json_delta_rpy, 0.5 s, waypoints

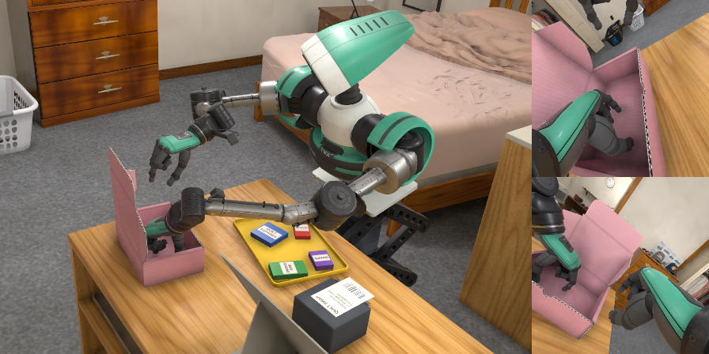R 631 -77 956, 45 2 -89, 89 1 45, 25, tips 15 20 125, 15 75 126, 6 44 74, -10 40 66, -22 39 60. L 696 69 837, -2 -1 -100, -29 96 0, 36, tips 15 -13 125, 15 -83 125, 6 -43 74, -10 -40 66, -22 -40 59. Base. Camera 1216 1119 1717, -53 -69 -49, -82 57 7

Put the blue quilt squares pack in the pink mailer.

{"right": {"position": {"x": -8.9, "y": -31.2, "z": -3.7}, "rotation": {"roll": -0.6, "pitch": 4.6, "yaw": 5.4}, "grip": 0.14, "thumb": {"thumb_x": 1.0, "thumb_y": 5.5, "thumb_z": -1.0}, "index": {"index_x": 0.5, "index_y": -6.5, "index_z": -1.0}, "middle": {"middle_x": 0.0, "middle_y": 0.0, "middle_z": 0.1}, "ring": {"ring_x": 0.0, "ring_y": 0.0, "ring_z": -0.1}, "little": {"little_x": 0.2, "little_y": 0.0, "little_z": 0.1}}, "left": {"position": {"x": 3.6, "y": 8.7, "z": 21.0}, "rotation": {"roll": -1.2, "pitch": -0.4, "yaw": 1.0}, "grip": 0.47, "thumb": {"thumb_x": 1.9, "thumb_y": 7.4, "thumb_z": 0.2}, "index": {"index_x": -1.1, "index_y": -3.4, "index_z": 1.0}, "middle": {"middle_x": 0.0, "middle_y": 0.0, "middle_z": -0.1}, "ring": {"ring_x": 0.0, "ring_y": 0.0, "ring_z": -0.1}, "little": {"little_x": 0.3, "little_y": 0.0, "little_z": -0.4}}, "base": {"forward": -0.1, "left": 0.0, "turn_left": 0.0}}
